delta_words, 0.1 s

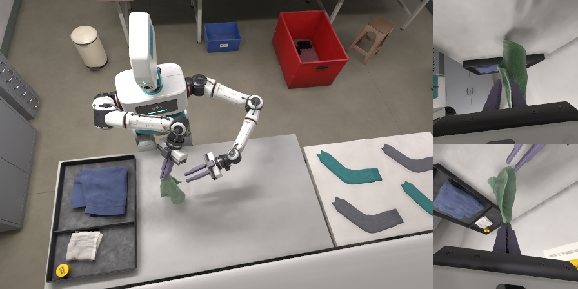R -155 1059 374, -28 82 -50, 74 -14 -65, 3. L -64 1243 440, -88 37 -31, 33 -1 -94, 24. Base. Camera 1429, 6 89 45, 100 -7 0

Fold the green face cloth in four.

R right 0 tipaway 0 close 2 L left 10 down 5 near 4 B500500500
